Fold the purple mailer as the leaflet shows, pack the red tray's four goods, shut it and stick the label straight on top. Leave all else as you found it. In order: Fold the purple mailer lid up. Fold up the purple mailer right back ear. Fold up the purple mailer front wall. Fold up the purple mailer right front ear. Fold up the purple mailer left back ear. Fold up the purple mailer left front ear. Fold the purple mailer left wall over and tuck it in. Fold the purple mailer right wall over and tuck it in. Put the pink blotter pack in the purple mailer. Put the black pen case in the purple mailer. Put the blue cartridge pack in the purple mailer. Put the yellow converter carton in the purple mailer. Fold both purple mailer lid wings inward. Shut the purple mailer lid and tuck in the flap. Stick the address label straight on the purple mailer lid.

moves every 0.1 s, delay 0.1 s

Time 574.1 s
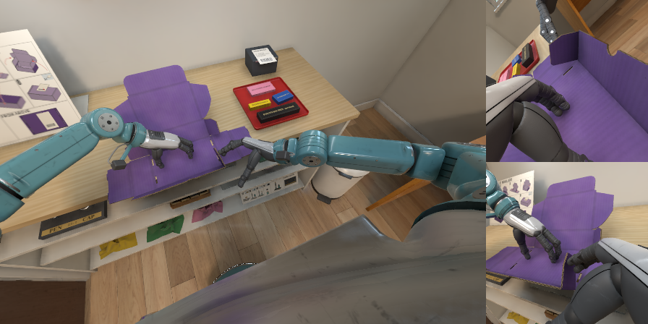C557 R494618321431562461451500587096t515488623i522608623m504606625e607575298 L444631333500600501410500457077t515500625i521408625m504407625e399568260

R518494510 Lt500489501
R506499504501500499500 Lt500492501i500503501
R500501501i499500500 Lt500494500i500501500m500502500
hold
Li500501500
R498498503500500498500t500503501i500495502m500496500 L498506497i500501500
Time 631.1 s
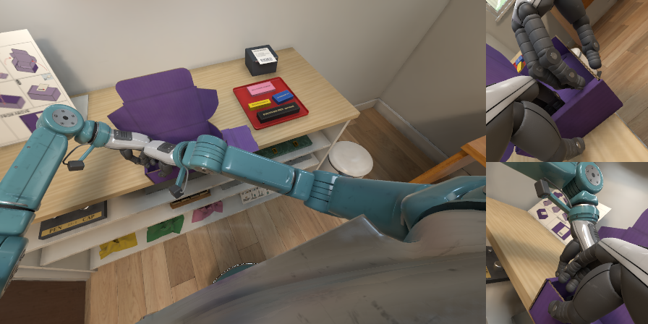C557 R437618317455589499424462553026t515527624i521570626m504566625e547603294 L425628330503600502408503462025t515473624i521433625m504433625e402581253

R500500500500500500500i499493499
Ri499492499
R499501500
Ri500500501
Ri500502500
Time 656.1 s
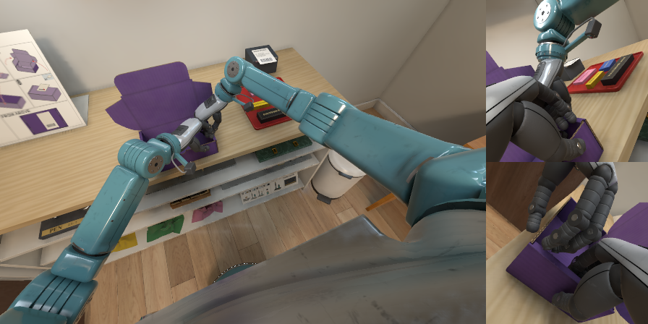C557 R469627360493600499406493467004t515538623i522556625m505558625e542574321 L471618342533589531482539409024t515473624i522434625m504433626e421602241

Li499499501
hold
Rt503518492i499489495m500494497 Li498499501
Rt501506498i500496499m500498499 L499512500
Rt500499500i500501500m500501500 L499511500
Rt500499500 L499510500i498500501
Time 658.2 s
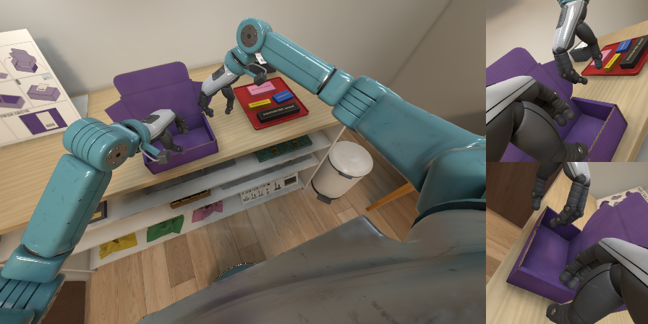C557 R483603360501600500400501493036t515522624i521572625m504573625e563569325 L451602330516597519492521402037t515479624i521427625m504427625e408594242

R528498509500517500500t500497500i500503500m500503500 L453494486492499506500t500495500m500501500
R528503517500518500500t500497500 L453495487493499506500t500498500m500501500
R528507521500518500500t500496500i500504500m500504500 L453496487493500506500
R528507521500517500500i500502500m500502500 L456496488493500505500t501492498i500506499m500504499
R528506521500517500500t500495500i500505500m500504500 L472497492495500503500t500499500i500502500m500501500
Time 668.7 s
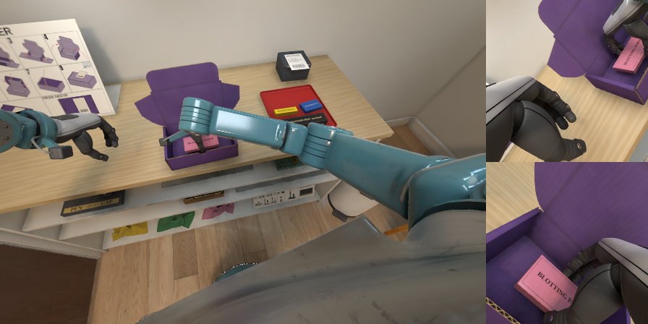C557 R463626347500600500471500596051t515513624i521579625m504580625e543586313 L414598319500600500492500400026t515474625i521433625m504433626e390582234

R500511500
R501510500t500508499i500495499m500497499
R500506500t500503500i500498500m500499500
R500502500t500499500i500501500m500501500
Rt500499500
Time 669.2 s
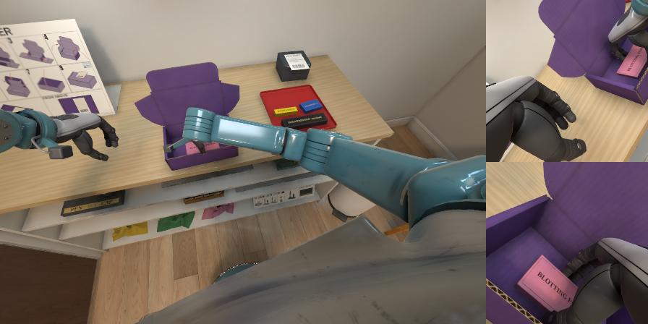C557 R463630347500600500471500596054t515512624i521580625m504580625e543588312 L414598319500600500492500400026t515474625i521433625m504433626e390582234

Rt500498500i500502500m500502500
Rt500498500i500503500m500503500
Rt500495500i500506500m500506500
Rt500495500i500506500m500506500
hold
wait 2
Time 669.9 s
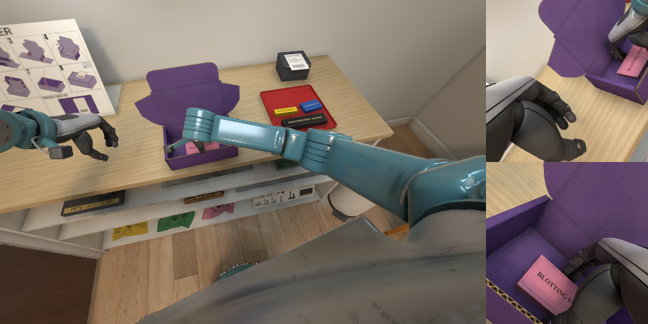C557 R463630347500600500471500596067t515506624i521588625m504588625e543588312 L414598319500600500492500400026t515474625i521433625m504433626e390582234

hold
R500481500
R500461500
R500452500
R504456501t500501500i500499500e500483512
R522472505t500505500i500496500m500498500e519489511
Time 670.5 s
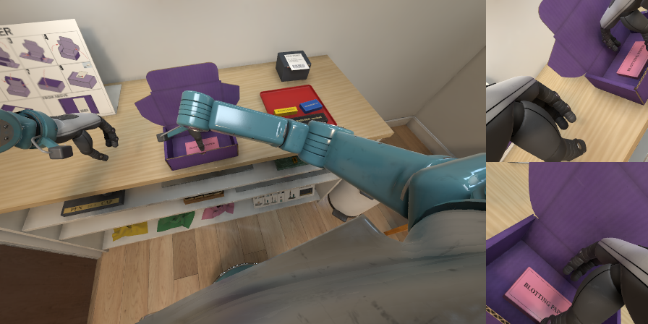C557 R464615347500600500471500596067t515506624i521588625m504588625e542582316 L414598319500600500492500400026t515474625i521433625m504433626e390582234

R543489510t500503500i500497500
R554499512t500503500m500499500
R555500512500501500500t500507500i500496500m500497500
R555499511t501500500i500499500m500500501
R555499511t500504500i500497500m500498500
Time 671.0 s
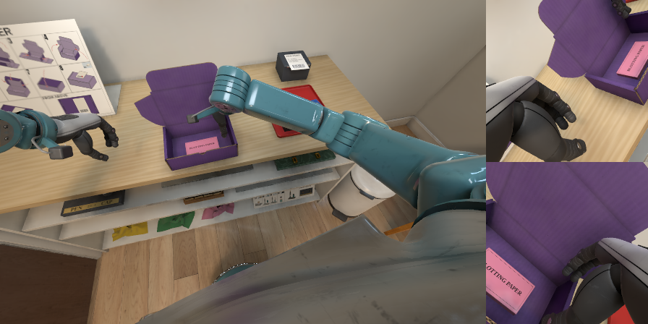C557 R487610353500600500472500596057t515512624i521583625m504585625e567581317 L414598319500600500492500400026t515474625i521433625m504433626e390582234

R555499512t500501500i500498500m500498500e552488492
R555499512499501500500t500501500m500499500e551484490
R555499511t500505500i500496500m500498500
R554500511500501500500t500502500i500497500m500495500
R554503512t500502500i500498500m500498500
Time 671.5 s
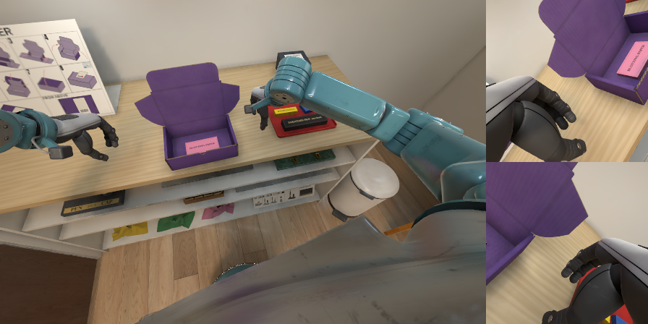C557 R517609359500600500473500596052t515515624i521579625m504583625e594574310 L414598319500600500492500400026t515474625i521433625m504433626e390582234

R554506512500501500500t500506500i500496500m500497500
R555508513t499500500i500499500m500499500
R554509513500502499500t500499500i500501500m500498500
R554509513i500502500
R550508511500501500500t500498500
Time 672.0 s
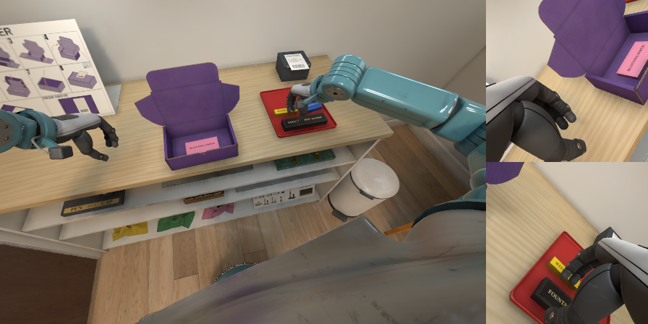C557 R545613366500600500475500597047t515516624i521578625m504579625e613561300 L414598319500600500492500400026t515474625i521433625m504433626e390582234

R532505507
R511502503500501500500
hold
R500500500
R500501501
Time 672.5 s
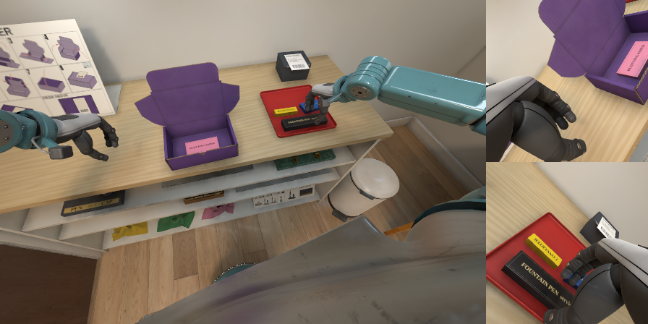C557 R556615369500600500476500597049t515515625i521578625m504579625e617556297 L414598319500600500492500400026t515474625i521433625m504433626e390582234

R498508507
R495516514
R494519517
R494518516e486516509
R497517510
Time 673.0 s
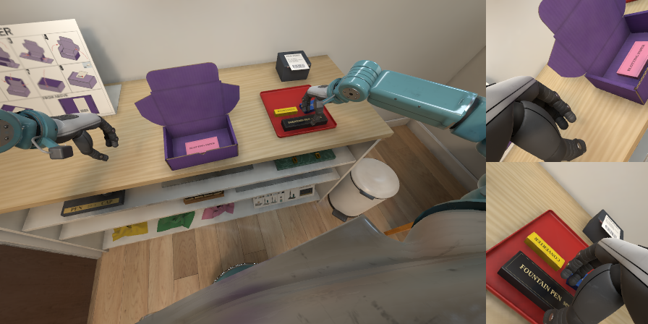C557 R554621375500600500476500597049t515515624i521578625m504579625e611564300 L414598319500600500492500400026t515474625i521433625m504433626e390582234

R499517504
R500518500
R500515500
R500509500
hold
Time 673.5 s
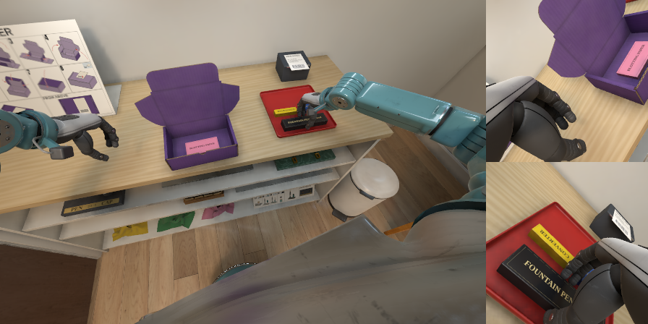C557 R554630377500600500476500597049t515515624i521578625m504579625e609568301 L414599319500600500492500400026t515474625i521433625m504433626e390582234

hold
Rt500503500i500497500m500497500
Rt500505500i500495500m500495500
Rt500505500m500495500
Rt500505500i500495500m500495500
Rt500501500i500495500m500495500
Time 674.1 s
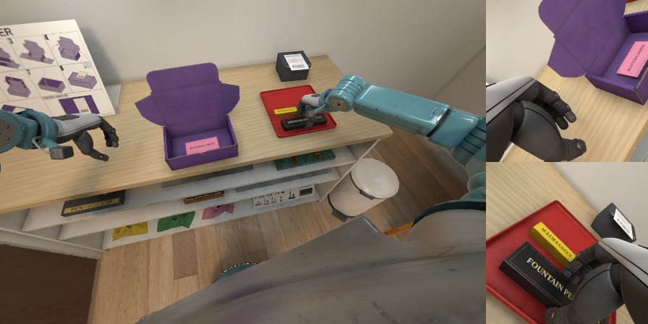C557 R554630377500600500476500597041t515519625i521574625m504574625e609568301 L414599319500600500492500400026t515474625i521433625m504433626e390582234

Ri500499500m500499500
Rt500505499i500498499m500499499
Rt501511498i500497499m500499499
Rt501512498i500495499m500498499
Rm500497499
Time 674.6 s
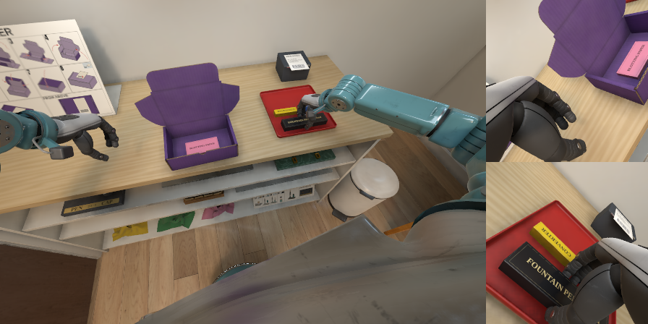C557 R554630377500600500476500597038t515520624i521573625m504573625e609568301 L414599319500600500492500400026t515474625i521433625m504433626e390582234

Ri500493499m500495499
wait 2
R500485500
R497471499
R487465494
R474469487
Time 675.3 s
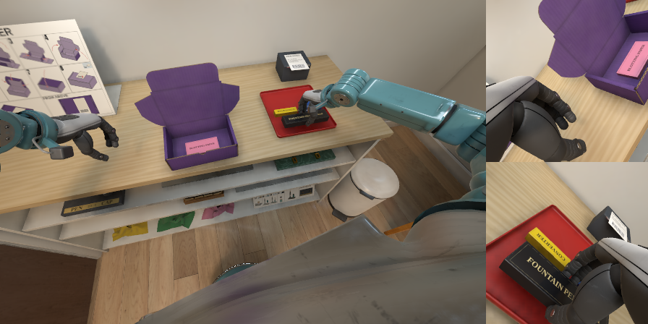C557 R553622376500600500476500597037t516520624i521572625m504573625e610565301 L414599319500600500492500400026t515474625i521433625m504433626e390582234

R465475482500499500500
R460480480
R456486478500499500500
R454490478499498500500
R452493480e471516517
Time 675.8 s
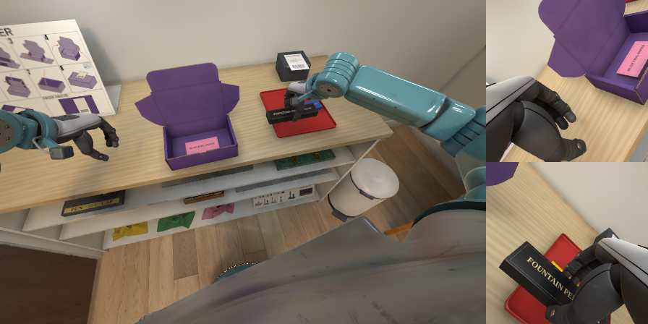C557 R533611366500600500475500597037t516520624i522572625m504573625e602570307 L414599319500600500492500400026t515474625i521433625m504433626e390582234

R451495483
R450497486500499500500
R449499487
R449501488
R449501489
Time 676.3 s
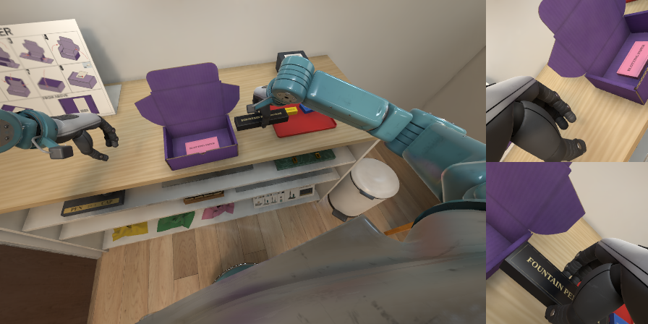C557 R507609357500600500473500596037t516520624i522572625m504573625e580579315 L414598319500600500492500400026t515474625i521433625m504433626e390582234

R449500489
R449500488e452504508
R448500488
R449500489
R449500489
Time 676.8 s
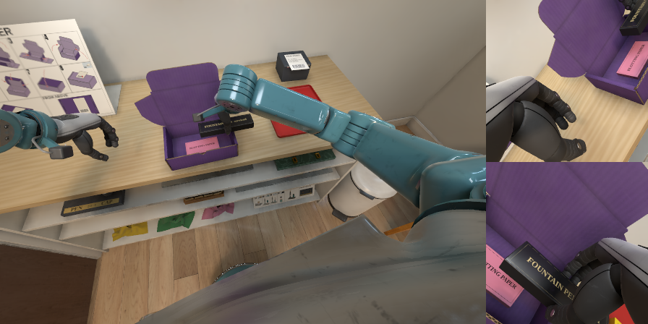C557 R479610351500600500473500596037t516520624i522572625m504573625e553582317 L414598319500600500492500400026t515474625i521433625m504433626e390582234

R453500489500499500500
R470500493
R489500497
hold
hold
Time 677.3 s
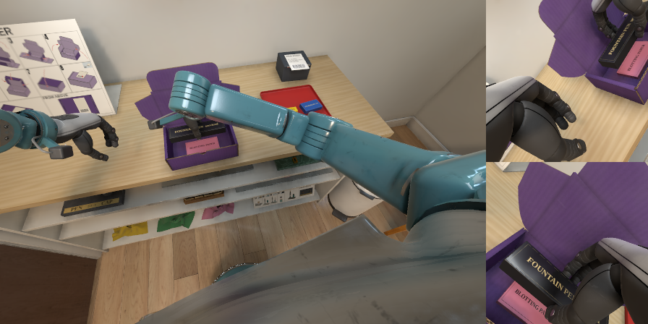C557 R463610347501600500472501596037t516520624i522572625m504573625e541581316 L414598319500600500492500400026t515474625i521433625m504433626e390582234

R500512501
R500525501
R500531501500499501500e506509494
R500529501e505507495
R500522501
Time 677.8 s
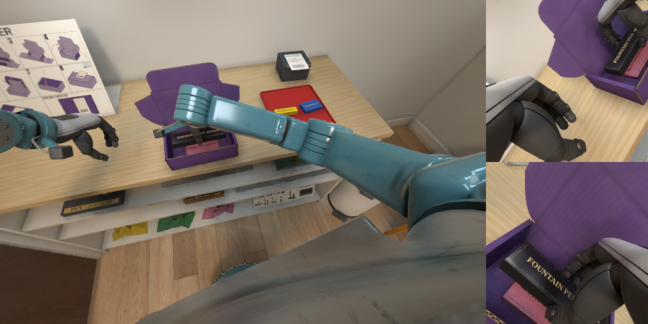C557 R463620347500600499472500596037t516520624i522572625m504573625e543585314 L414598319500600500492500400026t515474625i521433625m504433626e390582234

R501515500
R500510500501500500500
R500510500t500508499i499495499m500497499
Rt500503500i500498500m500499500
R500502500t500499500i500501500m500501500
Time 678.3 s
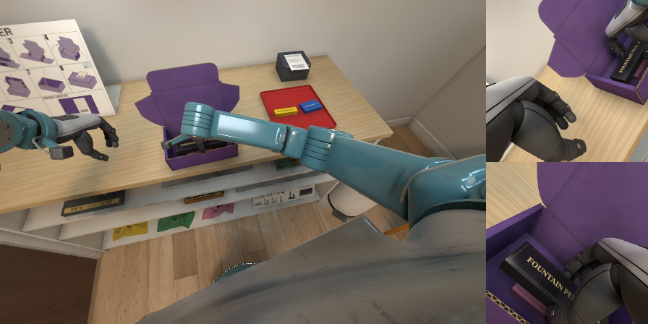C557 R463627347500600500471500596038t516520624i521572625m504573625e543587312 L414599319500600500492500400026t515474625i521433625m504433626e390582234

Rt500499500i500502500m500502500
Rt500498500i500502500m500502500
Rt500498500i500502500m500503500
Rt500495500i500505500m500506500
Rt500495500i500506500
hold
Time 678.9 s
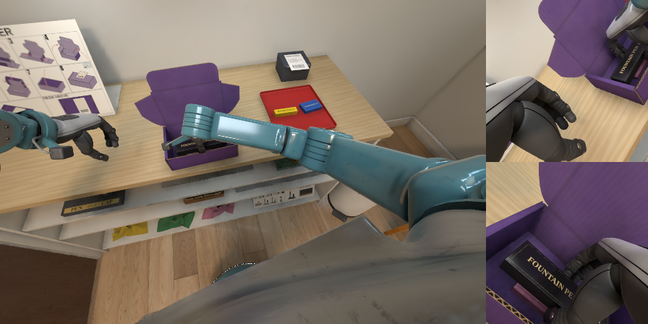C557 R463628347500600500471500596049t515515625i521578625m504579625e543587312 L414599319500600500492500400026t515474625i521433625m504433626e390582234

hold
hold
hold
R500483500
R500467500
R500459500
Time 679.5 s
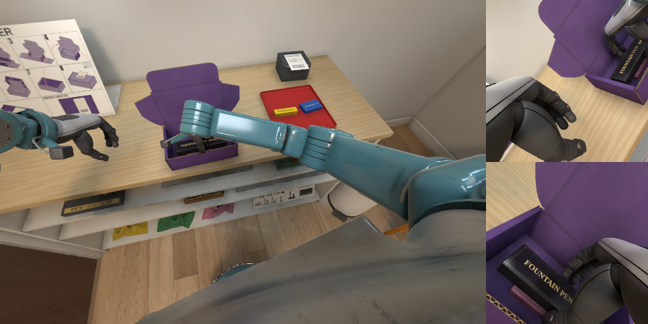C557 R463621347500600500471499596053t515513625i521581625m504581625e543585314 L414599319500600500492500400026t515474625i521433625m504433626e390582234

R504463501
R522476505e517491510
R541491509m500501500e539497508
R552499511499499500500
R553500511
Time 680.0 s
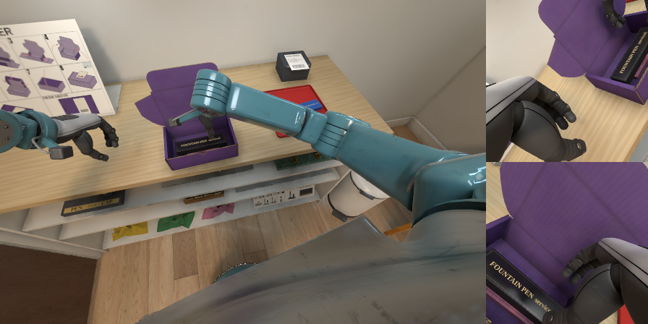C557 R478610351499600500471500596053t515513625i521581625m504581625e556582317 L414598319500600500492500400026t515474625i521433625m504433626e390582234

R553499511
R552499512t500499500i500501500
R553500512
R552500511500499499500e550486490
R552499511e549482488
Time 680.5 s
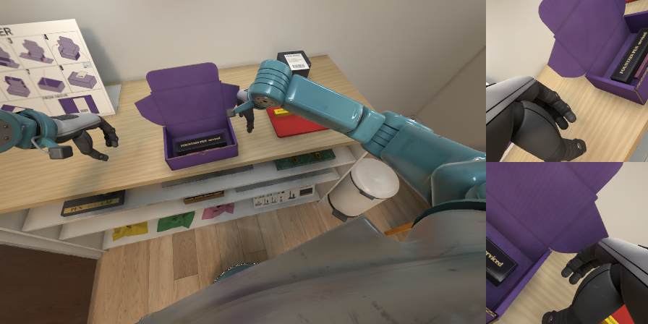C557 R506610357500600500470500595054t515512625i521581625m504581625e582578314 L414598319500600500492500400026t515474625i521433625m504433626e390582234

R552499512e547480485
R551501516500499500500
R549502520
R547504525500498500500
R545506528500498500500
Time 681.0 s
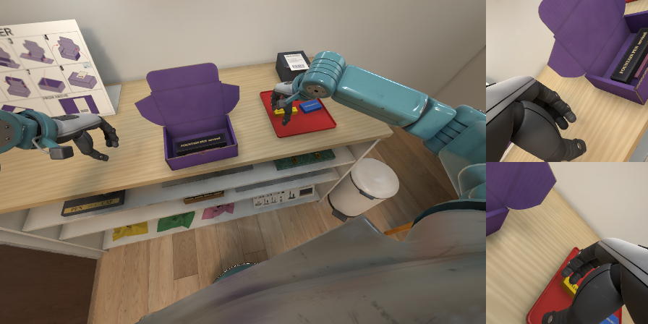C557 R532611367500600500468500595055t515512625i521581625m504581625e603568306 L414599319500600500492500400026t515474625i521433625m504433626e390582234

R544506530500498500500
R544506530500498500500
R544506530500498500500
R544506530500498500500
R545506530500498500500
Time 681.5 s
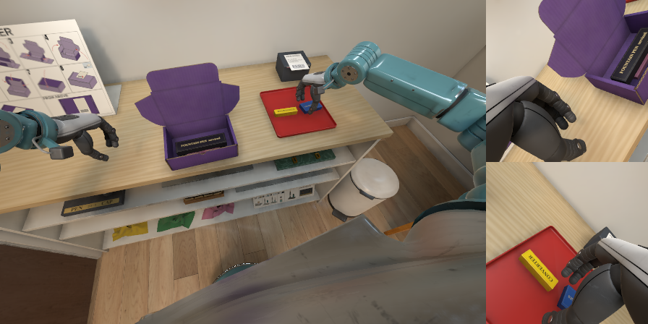C557 R556614383500600500464500593055t515512625i521581625m504581625e609562304 L414599319500600500492500400026t515474625i521433625m504433626e390582234

R542506528500498500500
R526504517
R509502506501499499500
hold
hold
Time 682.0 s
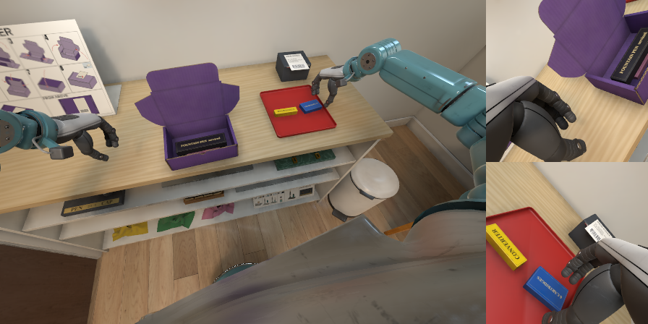C557 R567616391500600500462500592055t515512625i521581625m504581625e609562304 L414599319500600500492500400026t515474625i521433625m504433626e390582234

R496508507
R493515514
R492519517
R493519516
R496518510
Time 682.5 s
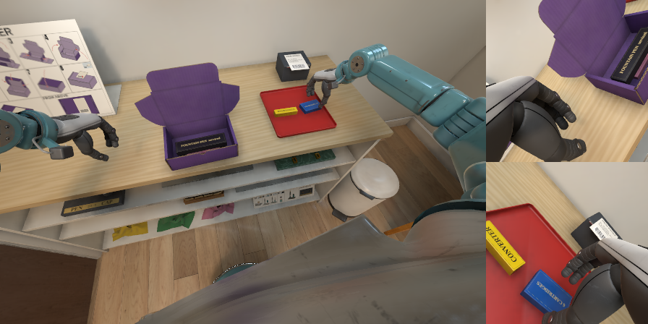C557 R564623397500600500462500592055t515512625i521581625m504581625e601567309 L414599319500600500492500400026t515474625i521433625m504433626e390582234

R498517504
R500516500
R500515500
R500510500
hold
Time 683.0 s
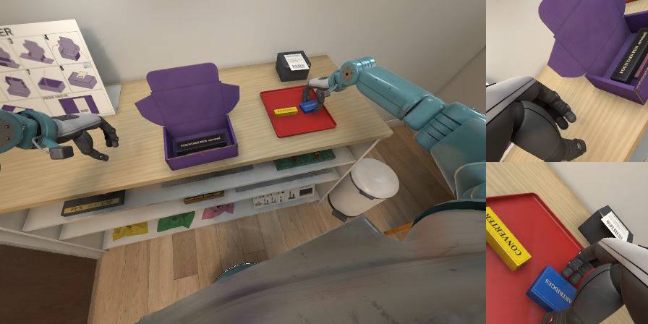C557 R564630398500600500462500592055t515512625i521581625m504581625e598571310 L414599319500600500492500400026t515474625i521433625m504433626e390582234

hold
Rt500503500i500497500m500497500
Rt500505500i500495500m500495500
hold
Rt500505500i500495500m500495500
Rt500504500i500495500m500495500
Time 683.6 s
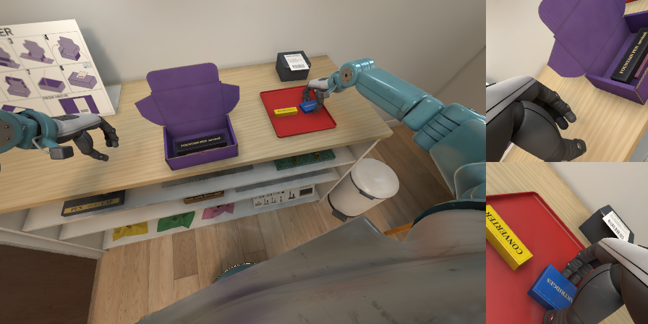C557 R564630398500600500462500592047t515515625i521577625m504577625e598571310 L414599319500600500492500400026t515474625i521433625m504433626e390582234

Rt500504500i500495500m500495500
Rt500501500i499500500m500499500
Rt500505499i500499499
Rt500510498i500496499m500499499
Rt500512498i500494499m500497499
Rt500510499
